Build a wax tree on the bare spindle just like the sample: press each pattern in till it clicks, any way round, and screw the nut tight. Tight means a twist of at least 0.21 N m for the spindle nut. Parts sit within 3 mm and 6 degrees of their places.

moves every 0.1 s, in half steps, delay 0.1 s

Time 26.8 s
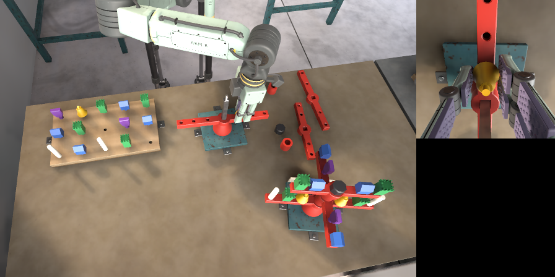C563 R527671360497600499519500402027e446621396

hold
R498500499
hold
R498500499500500500518
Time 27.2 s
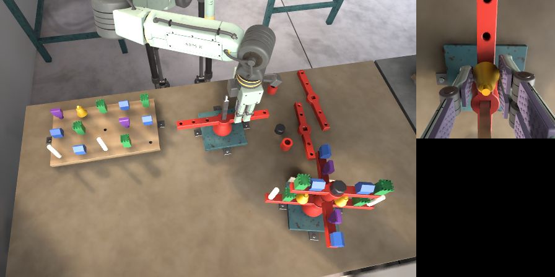C563 R527671360499600500519500402027e445621396

hold
hold
hold
hold
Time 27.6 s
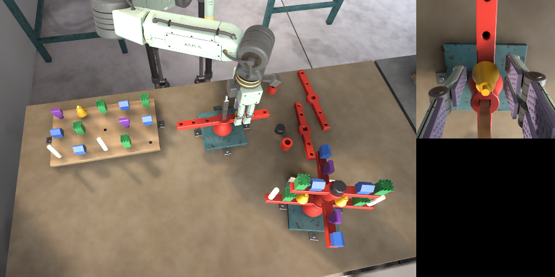C563 R526671360499600500519500402046e445621396

hold
R500496500
R500472500
R498442499e506470511
R482410497500494500500e501460520
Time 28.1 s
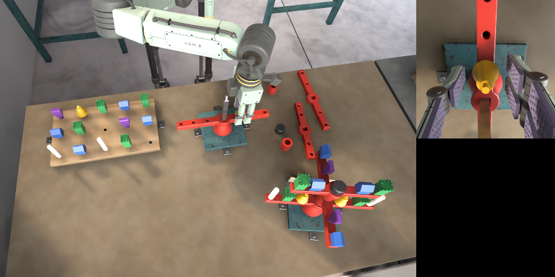C563 R526667360499600500519500402046e446618397

R460394493500484500500e491462524
R424404486500472500500e468476526
R396426480500462500500e449492527
R378452477502456501500e437506529
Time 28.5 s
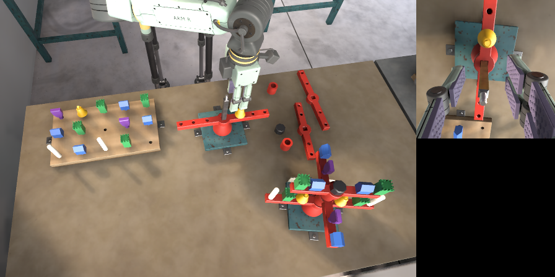C563 R515646358500600499534499406046e439613403

R372470476502454501500e435516529
R369482480500452500500e433522530
R363490482499450502500e432526532
R364498491499450502500e433510547
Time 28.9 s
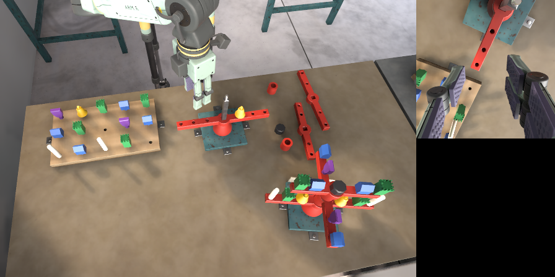C563 R488640353501600500564499423046e425617410

R364504497501448503500e437504553
R365508506501448503500e437508559
R369514512500450500500e439508564
R368522520500452500500e439510571
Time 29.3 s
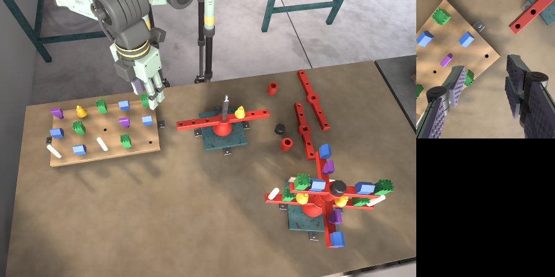C563 R459641353500600500588500452046e411619423

R370528527501452503500e443508575
R378534532501452503500e450510575
R379542537500452500500e453512578
R383554537500454500500e455526573
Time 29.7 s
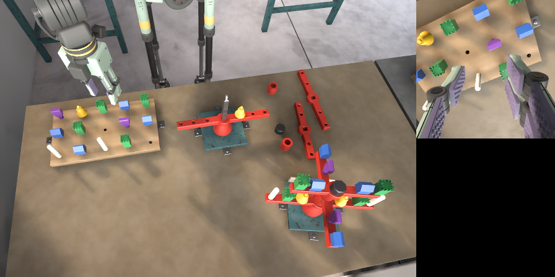C563 R432647359500600500599500486046e399622439

R393566534499458502500e463522569
R412588528501466503500e468530561
R436600521502476501500e471550542
R462600511500486500500e476552529
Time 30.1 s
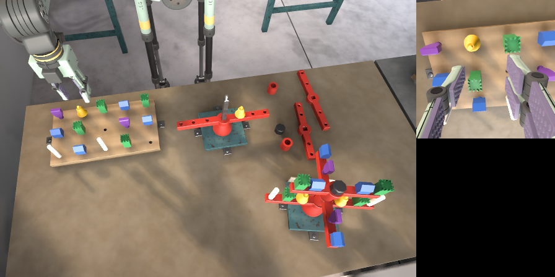C563 R411664366500600500599500514046e392630452

R486586503500494500500
R499570502
R500558500
R500534500
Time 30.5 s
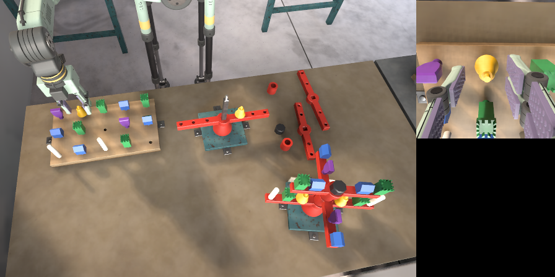C563 R407681367500600500598500519046e389638454

hold
hold
hold
R500500500500500500460
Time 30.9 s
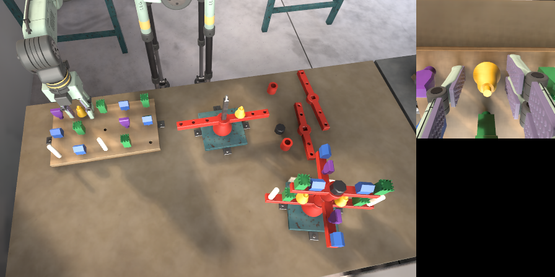C563 R407684367500600500598500519046e389639454

R500500500500500500460
R500500500500500500460
R500500500500500500460
hold
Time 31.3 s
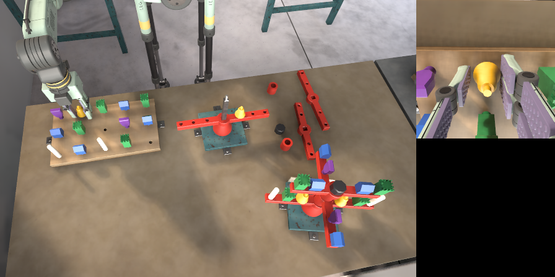C563 R407684367500600500598500519028e389639454

hold
hold
hold
R498496499
R500472500
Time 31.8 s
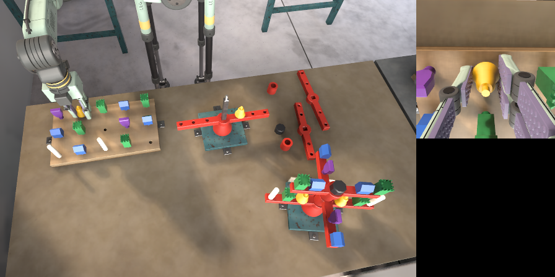C563 R407684367500600500598500519027e389639454

R504442500499498502500e508468497
R523414496499488502500e516450487
R550396493500476500500e523444474
R581402490500462500500e526450461
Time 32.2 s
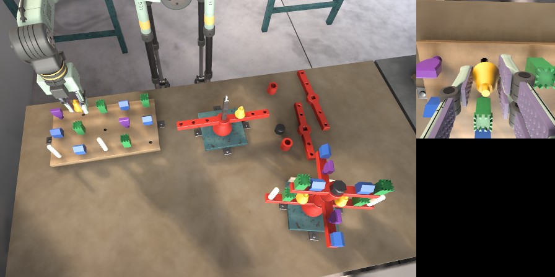C563 R411670367500600500597500524027e392630451

R606422487502452501500e529464447
R619446486503444499500e532474439
R631460484501438498500e536480435
R632474484500438500500e537490431
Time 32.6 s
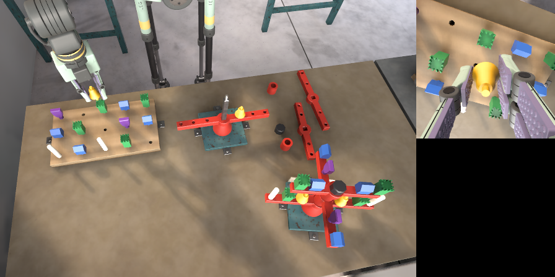C563 R433655364500600501581500558027e399623439

R635484483500436500500e544492425
R633496483501436498500e548496424
R635504483501436498500e554504422
R634514485501438498500e560508422
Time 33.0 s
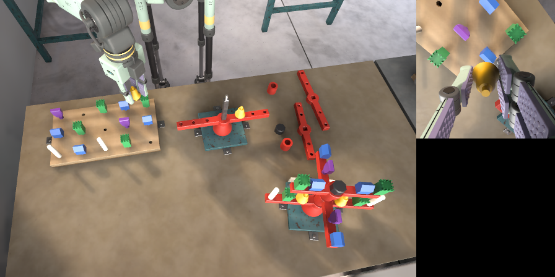C563 R463652360499600501545500589027e410622422

R631524484501440498500e563512426
R631534484499438497500e570518424
R626542484498440499500e570522430
R597546488498454499500e554524448
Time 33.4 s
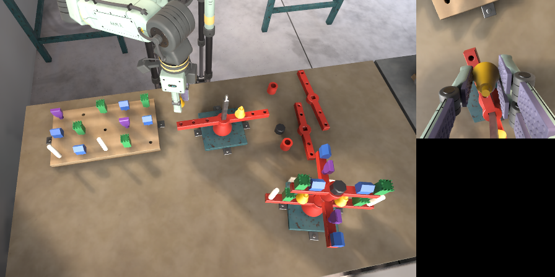C563 R491658357499600501501499600027e425625406

R566546491501470498500
R532530495499484497500
R509512499
hold
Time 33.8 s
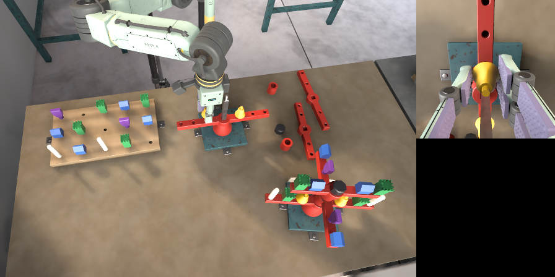C563 R503665356499600500480500598027e429629401

hold
R500516500501502498500
R500532500501502496500
R498540499501500492500
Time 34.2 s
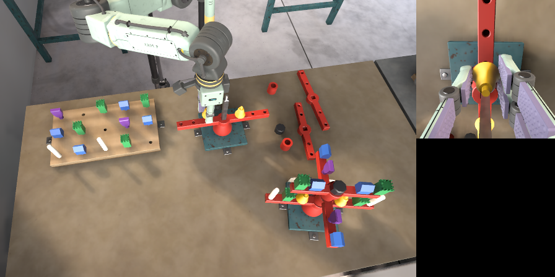C563 R503666356500600500481500598027e429630401

R496536499502500488500
R498522499
R500516500e497504501
R502508501500500506500e506486500
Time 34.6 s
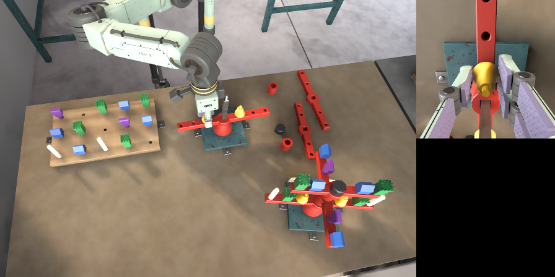C563 R503671356507600501481500598027e426635402

R503498499500500511500
R503498499
R500498500
hold
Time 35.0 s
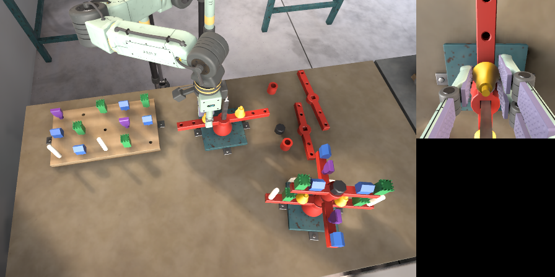C563 R503671356502600501481499598027e428633401

hold
R500500500499500502513
hold
hold
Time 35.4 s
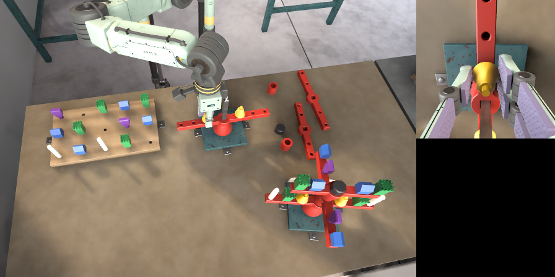C563 R503671356501600501481500598029e428632401

hold
hold
hold
R500496500
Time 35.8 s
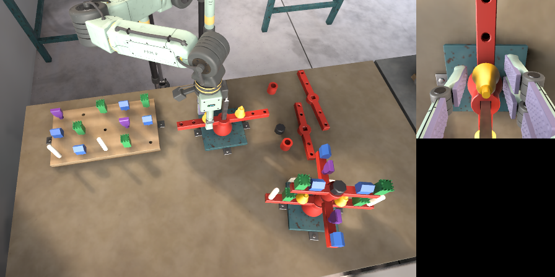C563 R503671356501600501481500598041e428632401

R500474500
R500448500
R492420503e509458510
R479402511e501450520
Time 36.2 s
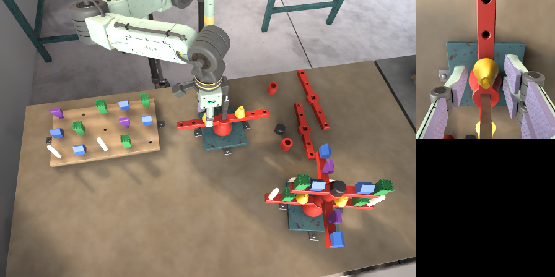C563 R503663356501600501481500598041e429627402

R448408523e476460534
R421432534e451472550
R401468541e429472573
R393498545e420488581
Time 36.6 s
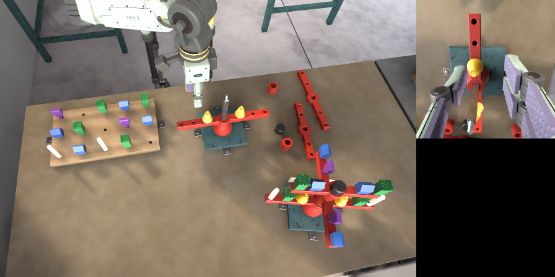C563 R490646361501600500481500598041e420620413

R395526545499500502500e417518575
R397550544e419518589
R408566540e431522585
R415580538e438536579
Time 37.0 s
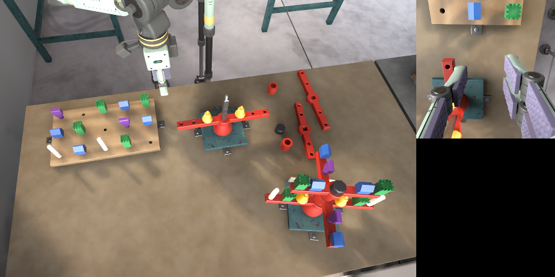C563 R468653371501600499481501598041e403623431

R436586527502500501500e457520567
R456590520e470518551
R479576511e479526526
R493556502e490526505
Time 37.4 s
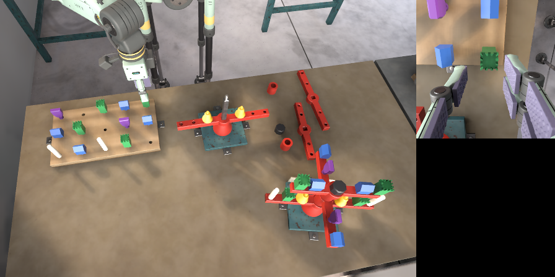C563 R456671376500600500481500598041e395629442

R498530499
R502508501
hold
hold
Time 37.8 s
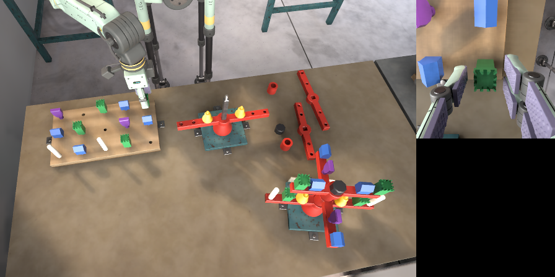C563 R455677376500600500481500598041e395631442

R500500500500500500460
hold
hold
hold
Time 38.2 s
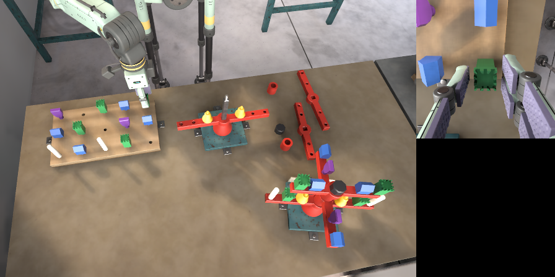C563 R455677376500600500481500598029e395631442

hold
hold
R500496500
R503474499
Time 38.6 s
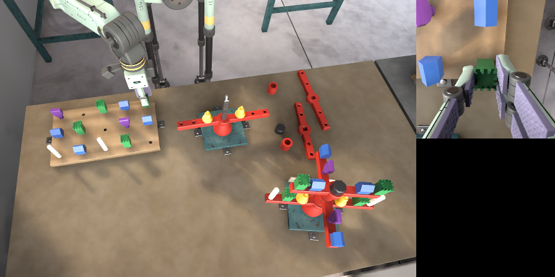C563 R455677376500600500481500598022e395631442

R511452500
R543436506e525458480
R577436510e537446465
R608450516e550446448
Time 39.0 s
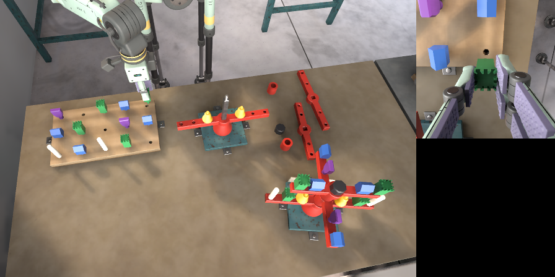C563 R462666377500600500481500598022e400623437

R622468517e557454441
R631480516e564468428
R632486514e567492414
R629490511e576504409
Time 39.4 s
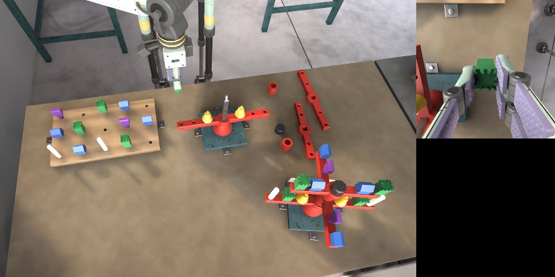C563 R488659380499600500481500598022e413616422

R630492503e589508408
R629490487
R625490471
R613492445e609488445
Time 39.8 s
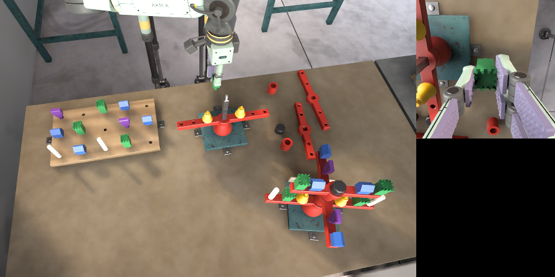C563 R516657380499600501481499598022e435615404

R595496421e603496456
R569504421e579506466
R548512437e557512475
R523510464
